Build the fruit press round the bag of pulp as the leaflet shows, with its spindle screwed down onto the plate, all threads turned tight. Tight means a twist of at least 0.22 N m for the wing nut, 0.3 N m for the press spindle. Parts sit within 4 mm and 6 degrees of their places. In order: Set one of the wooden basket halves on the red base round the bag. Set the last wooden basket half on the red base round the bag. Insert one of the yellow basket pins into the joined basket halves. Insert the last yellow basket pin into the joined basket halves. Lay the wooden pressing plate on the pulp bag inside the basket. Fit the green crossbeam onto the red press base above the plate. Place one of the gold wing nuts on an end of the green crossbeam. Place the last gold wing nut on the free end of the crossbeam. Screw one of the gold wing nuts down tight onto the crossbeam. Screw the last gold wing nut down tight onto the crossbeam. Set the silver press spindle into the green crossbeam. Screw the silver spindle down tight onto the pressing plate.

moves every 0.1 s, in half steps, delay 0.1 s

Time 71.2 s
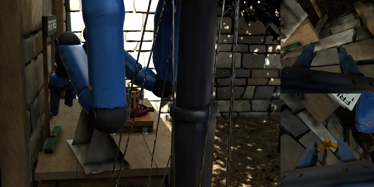C512 R443577596471596504586528459049e526566585 L437581552485596525449514415062e481564477

B505505418
B505505417
B505505417
B505505418
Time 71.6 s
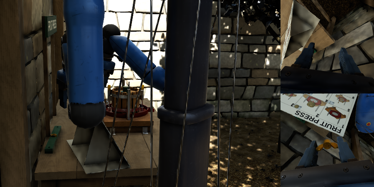C512 R460577612473596512573528438049e537566580 L443581571492596528429514431062e466564487

B504505419
B504505421
B505505423
B505505425
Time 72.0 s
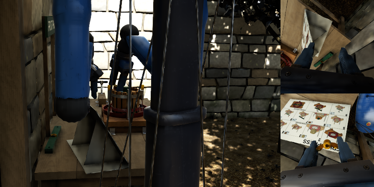C512 R480577623477596518555528421049e546566572 L453581587499596529414514451062e455564500

B504505429
B504505432
B504504435
B503504439
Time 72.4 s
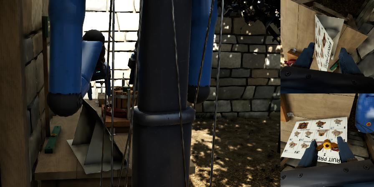C512 R499577628481596523536528411049e553566564 L465581599506596529405514471062e447564514

B503503444
B503503448
B503503453
B502503458
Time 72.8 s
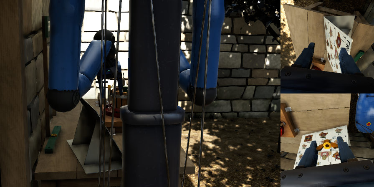C512 R515577629486596526520528406049e556566556 L477581606511596527402514488062e444564526

B502503463
B502502469
B502502475
B501501481
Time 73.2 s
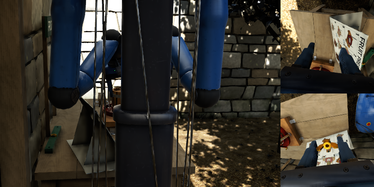C512 R526577628489596527509528404049e558566551 L485581610514596526401514500062e443564534

B501501486
B500500492
hold
hold
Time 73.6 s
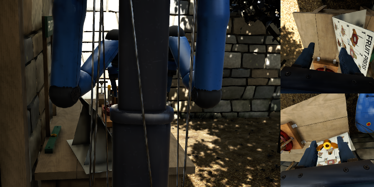C512 R530577627490596528504528404049e558566549 L488581611515596525401514505062e442564537

hold
hold
hold
L478502519
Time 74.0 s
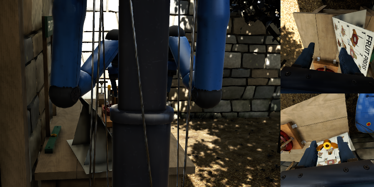C512 R530577627490596528504528404049e559566548 L488581611515596525401514505062e443564537

L454504538501498502500
L435506556501496504500
L419508568501496504500
L413508574501496504500
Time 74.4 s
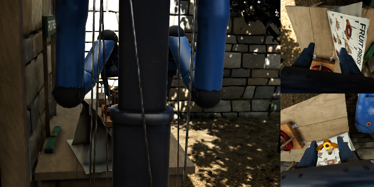C512 R530577627490596528504528404049e558566548 L477582621513596526401513503062e446565539

L409508577502496506500
L409508577502496506500
L411508575502496506500
L411508575502496506500
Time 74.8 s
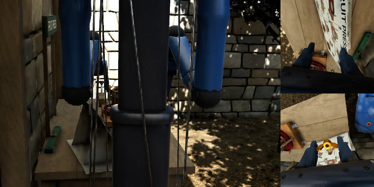C512 R530577627490596528504528404049e559566548 L457584638510596526401510500062e450566550

L409508577502496506500
L409508577502496506500
L411508577504494505500
L411510577504494505500
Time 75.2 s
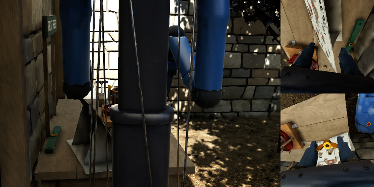C512 R530577627490596528504528404049e559566548 L437586654506596527400507497062e447564565

L411510575502496506500
L411510575502496506500
L411512577502496506500
L413514576503496503500
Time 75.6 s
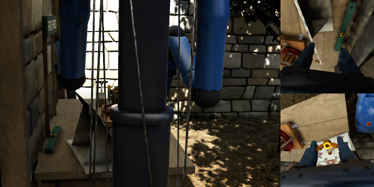C512 R530577627490596528504528404049e559566548 L418589671502596529400504494062e440560581

L417512573503496503500
L433510558502496506500
L455508540
L479504520
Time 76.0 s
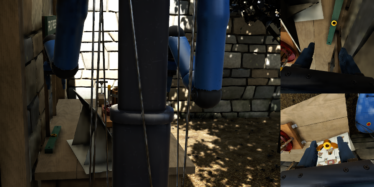C512 R530577627490596528504528404049e559566548 L401592685499596529400502492062e432552594

L496498507
hold
L500498500
hold
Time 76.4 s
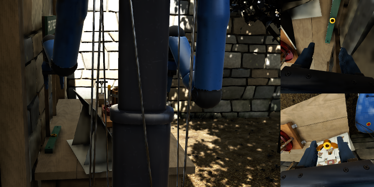C512 R530577627490596528504528404049e558566548 L400592687499596530400501492062e430550597

R500506500 L500506500
R500514500e500516500 L500516500e501516498
R500524500e499530502 L502526499e500530500
R500534500e499538502 L502534499e500540500
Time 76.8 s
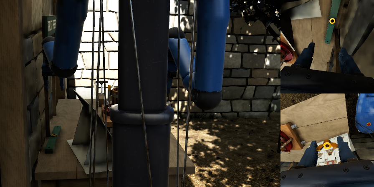C512 R530579627490596528504528404049e559567548 L399595687499595530400501492062e430551597

R500542500e501540498 L500542500e499540498
R500552500e502540493 L500550500e501542498
R499546498e501540496 L500546500e499542498
R499542498e501540498 L500542500e500542500
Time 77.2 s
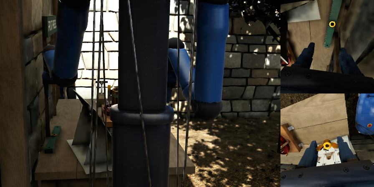C512 R530590627490596528504528404049e559575548 L400605687499595530400501492062e430560597

R500540500e500540500 L500540500e500540500
R500536500e499540502 L500536500e500540500
R500536500e499540502 L500538500e500542500
R500540500e500540500 L500540500e499542498
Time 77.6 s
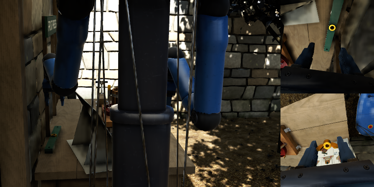C512 R530599627490596528504528404049e559585547 L399614687499595530400501492062e430569597

R500542500e499540498 L499542498e499542498
R500538500e500540500 L500538500e500540500
R502538499e500540500 L500538500e500540500
R502540499e500540500 L500538500e500540500
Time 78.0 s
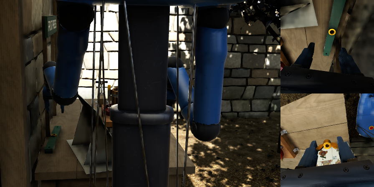C512 R530608627490596528504528404049e559594547 L399623687499595530400501492062e430578597

R500540500e500540500 L500540500e499542498
R500536500e499540502 L500538500e499542498
R500536500e501540502 L500538500e499542498
R499540498e500540500 L500540500e499542498
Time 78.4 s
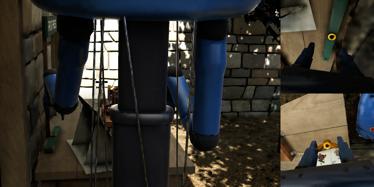C512 R530617627490596528504528404049e559603547 L399632687499595530400501492062e430587597

R499542498e500540500 L502540499e499542498
R500540500e500540500 L502538499e499542498
R500534500e499540504 L500534500e500540500
R500522500e496536509 L500524500e500536500
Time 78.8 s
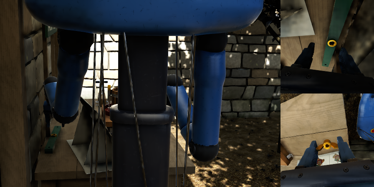C512 R530626627490596528504528404049e559612547 L400641687499595530400501492062e431596597

R500512500e498522507 L500512500e500522500
hold
hold
L499500498
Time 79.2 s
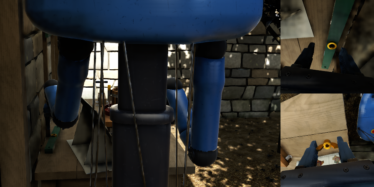C512 R530628627490596528504528404049e558617549 L400644687499595530400501492062e430601597

hold
hold
L488514516494498500500
L479530529488498501500
L479540529488498501500
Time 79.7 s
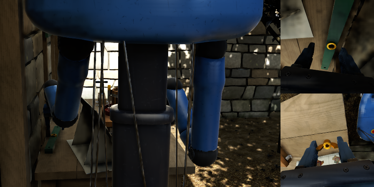C512 R530628627490596528504528404049e558617549 L398645688499596528400501491062e429600599

R500500500 L483544521492498500500
L491540511496500501500
L497538503
L500536500500500500500
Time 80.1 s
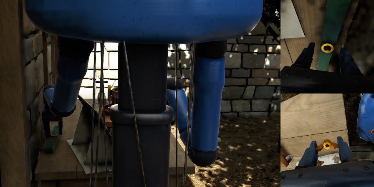C512 R530628627490596528504528404049e558617549 L395654693498598521400500490062e426592607

L499530498
L500518500
hold
L502500499
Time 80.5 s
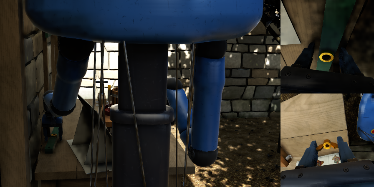C512 R530628627490596528504528404049e558617549 L395661693498598521400500490062e426592608

hold
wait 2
L500500500500500500460
L500500500500500500460
L499498498500500500460
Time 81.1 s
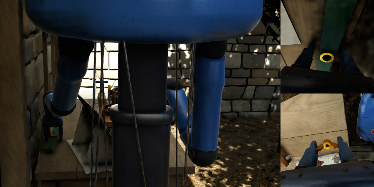C512 R530628627490596528504528404049e558617549 L395661693498598521400500490062e426592608

hold
L500500500500500500460
L500500500500500500460
L500500500500500500490
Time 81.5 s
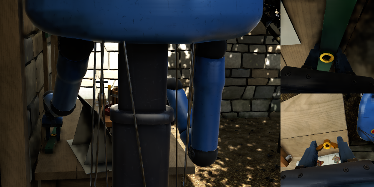C512 R530628627490596528504528404049e558617549 L395661693498598521400500490036e426592608

L500500500500500500490
L500488500500500500490
L503466495
L511450478
L528448451
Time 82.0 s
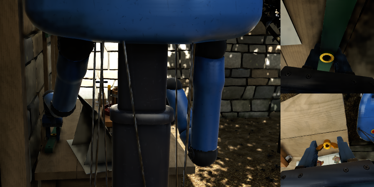C512 R530628627490596528504528404049e558617549 L395659692498598520400500490036e427593607

L538448421501496502500
L538448406500492500500
L535450401499488498500
L532454400498486499500
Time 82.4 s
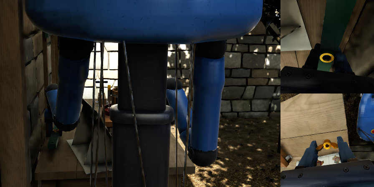C512 R530628627490596528504528404049e558617549 L402649677497598520401500487036e433605592

L531454402499484498500
L533454402499484498500
L530460413499486498500
L521468434500488500500
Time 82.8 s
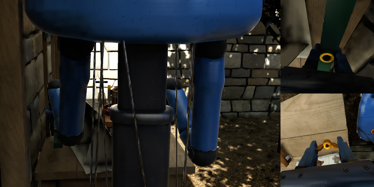C512 R530628627490596528504528404049e558617549 L409640655496598519403501475036e439613575

L512478461500492500500
L506488484
hold
hold
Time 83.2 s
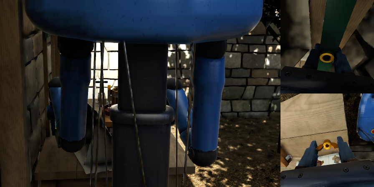C512 R530628627490596528504528404049e558617548 L412636645495598519405501470036e442615569

hold
hold
hold
L502492499
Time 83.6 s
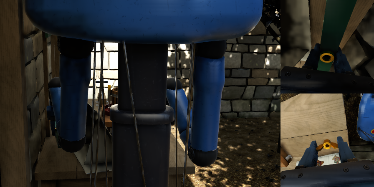C512 R530628627490596528504528404049e558617549 L412636645495598519405501470036e442615569

hold
L501492498
L501492498
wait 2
R499494498e500494500 L502486499e500494500
R499484498e500484500 L501476498e500484500
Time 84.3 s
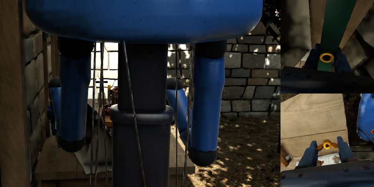C512 R530628627490596528504528404049e558617548 L412636645495598519405501470036e442615569

R502472499e500472500 L501466498e500472500
R502464499e500464500 L501458498e500464500
R501456498e499460502 L502450499e499458502
R501448498e498460507 L500442500e498458507
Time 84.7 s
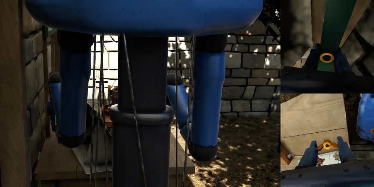C512 R530623627490596528504528404049e558611549 L412630645495598519405501470036e442609569

R502452499e497460505 L499446498e497460505
R502458499e501460502 L499452498e500460500
R499460498e500460500 L501454498e500460500
R499458498e500460500 L502452499e501460502
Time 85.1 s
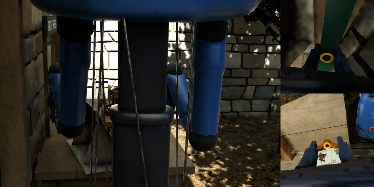C512 R530612627490596528504528404049e558603550 L412620645495598519405501470036e442600569

R501458498e500460500 L502452499e499460502
R502460499e500460500 L501454498e500460500
R502460499e500460500 L501454498e500460500
R501458498e500460500 L499452498e499460502
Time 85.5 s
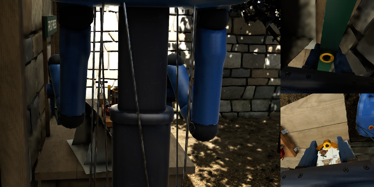C512 R530603627490596528504528404049e558594550 L412611645495598519405501470036e442591569

R501460498e500460500 L499454498e499460502
R499460498e500460500 L501454498e500460500
R499460498e500460500 L502454499e500460500
R502460499e500460500 L502454499e500460500
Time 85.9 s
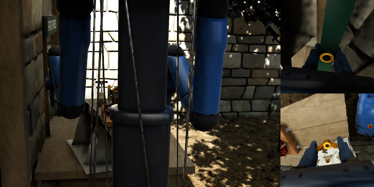C512 R530594627490596528504528404049e558585550 L412602645495598519405501470036e442582569

R502460499e500460500 L501454498e500460500
R501460498e500460500 L501454498e500460500
R501460498e500460500 L501454498e499460502
R501460498e500460500 L501454498e500460500
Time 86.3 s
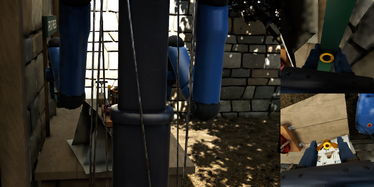C512 R530585627490596528504528404049e558576550 L412593645495598519405501470036e442573569

R501462498e501460498 L501456498e500460500
R501470498e502460493 L501464498e501460498
R501482498e502470493 L501474498e501472498
R501492498e501488498 Le501488498
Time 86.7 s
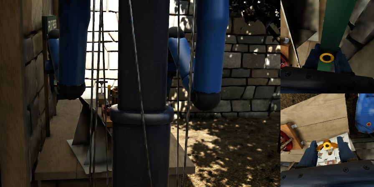C512 R530577627490596528504528404049e558567549 L412585645495598519405501470036e442564569

hold
hold
hold
hold
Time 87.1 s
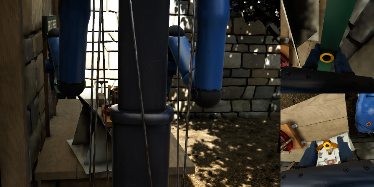C512 R530577627490596528504528404049e559565548 L412585645495598519405501470036e442563568

hold
B499496502
B497488505
B495479509
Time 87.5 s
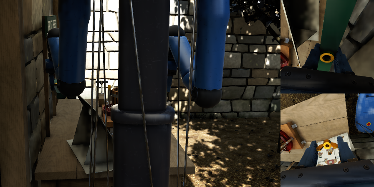C512 R530577627490596528505528404049e559565548 L413585645496598519405502469036e443563568

L508488498 B493470512
B491463515
R510498497 B490458518
B489454520
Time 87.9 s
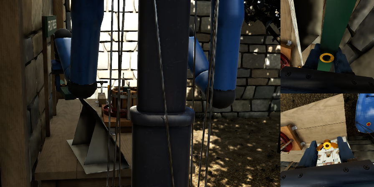C512 R540577625489596527509528404049e571565548 L422584638495598518406502465036e454563563

B489452521
B489451521
B489452520
B490455519
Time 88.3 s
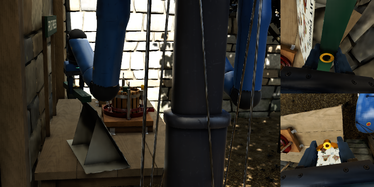C512 R556577622487596526515528405049e591565547 L437584628494598518409501459036e473563555

B491459518
B492465516
B493472512
B495480508
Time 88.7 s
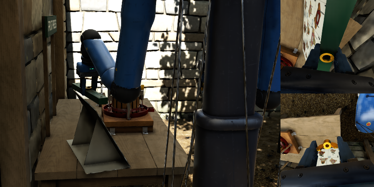C512 R570577621485595526520528406049e608565548 L451584620492598518411501455036e490563550

B497489505
B499495503
B501492504
B503480508
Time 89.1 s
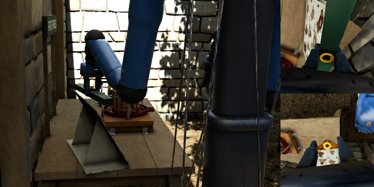C512 R572576621485596526521528406049e614565549 L454584618492598518412501453036e496563548

B505467513
B506456517
B507449520
B508444522
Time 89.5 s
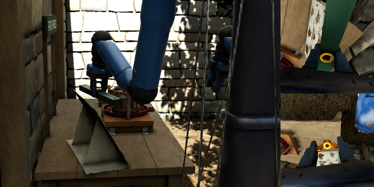C512 R582576626485596525525528407049e625565555 L463585618492598517414502449036e507563550

B508442523
B508443523
B508447522
B508452520
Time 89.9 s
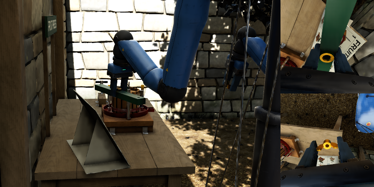C512 R600577636482596524532528409049e647565568 L482584620490598516418501443036e530563554

B506460517
B504469513
B503480508
B501491504
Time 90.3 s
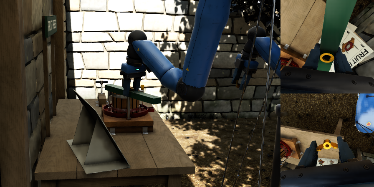C512 R611577644481596523536528411049e662565578 L494584622489598516420501440036e546563559

B503494503
B508487507
B515474512
B521462516
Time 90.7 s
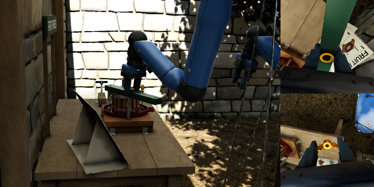C512 R610576646482596523538529412049e666565582 L494585622490598516422502438036e549563561

B526453520
B529448522
B530447523
B530448524
